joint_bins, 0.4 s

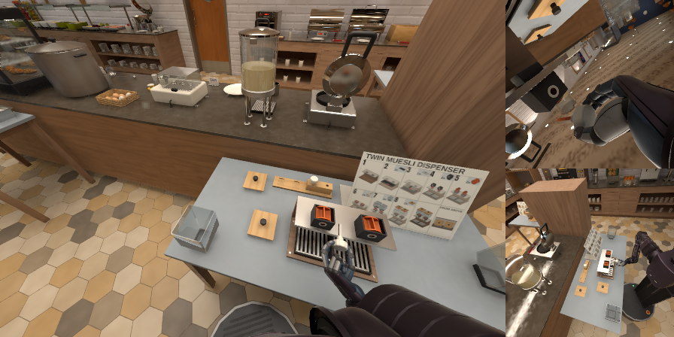R joints -58 58 -22 118 -121 -74 45, 232 -300 221, 80 -53 30, 55 83 0, 30, tips 13 17 104, 20 60 106, 5 60 105, -8 36 47, -18 35 43. Torso joints 730. Base. Head -14 46. Camera 126 -23 713, 68 -17 -72, -25 -97 0

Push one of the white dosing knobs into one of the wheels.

151 111 113 113 118 145 137 51 128 128 128 128 128 128 128 128 128 128 128 128 128 128 128 128 128 128 128 128 128
